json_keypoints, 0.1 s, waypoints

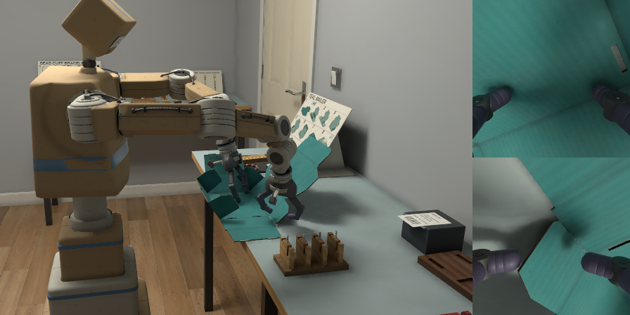R 548 -178 23, 14 34 -93, -79 60 10, 47, tips 0 -32 130, 0 32 131. L 489 36 18, 28 -19 -94, 55 84 -1, 71, tips 0 44 146, 0 -43 146. Base. Camera 82 -1463 589, 24 93 -27, 97 -24 2
{"right": {"points": [532.0, -218.9, 135.1, 575.2, -198.4, 20.0, 521.7, -158.1, 26.8], "thumb": [0.0, -32.3, 130.5], "index": [0.0, 31.6, 130.6]}, "left": {"points": [455.6, 58.2, 131.5, 513.4, 73.5, 18.0, 463.8, -2.5, 18.8], "thumb": [0.0, 44.0, 145.5], "index": [0.0, -43.3, 146.1]}, "base": [0.0, 0.0, 0.000]}

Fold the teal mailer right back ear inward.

{"right": {"points": [524.1, -197.6, 137.4, 568.6, -174.7, 23.3, 512.4, -138.2, 28.5], "thumb": [0.0, -33.0, 131.1], "index": [0.0, 31.9, 130.7]}, "left": {"points": [454.6, 58.5, 125.0, 514.8, 77.5, 11.7, 461.4, -5.4, 12.4], "thumb": [0.0, 46.5, 146.1], "index": [0.0, -47.5, 148.1]}, "base": [-0.2, 0.0, 0.001]}
